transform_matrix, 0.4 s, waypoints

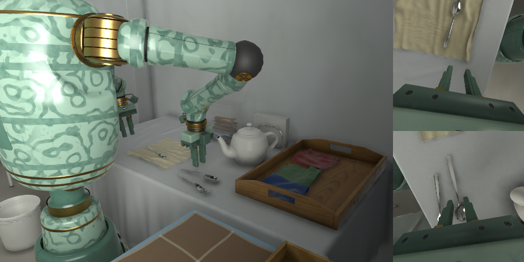R 384 -188 57, 7 4 -100, 100 0 7, 24. L 379 221 79, 1 -25 -97, -100 0 -1, 28. Base. Camera -332 -884 495, 68 66 -31, 69 -72 -5
right matrix: -0.004 0.998 0.068 0.384 0.999 0.002 0.038 -0.188 0.038 0.068 -0.997 0.057; gripper: 0.024
left matrix: 0.003 -1.000 0.009 0.379 -0.969 -0.005 -0.246 0.221 0.246 -0.008 -0.969 0.079; gripper: 0.028
base: 0.000 0.000 0.000

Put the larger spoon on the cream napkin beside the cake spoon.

right matrix: -0.003 0.999 0.048 0.384 1.000 0.002 0.030 -0.180 0.030 0.048 -0.998 0.020; gripper: 0.021
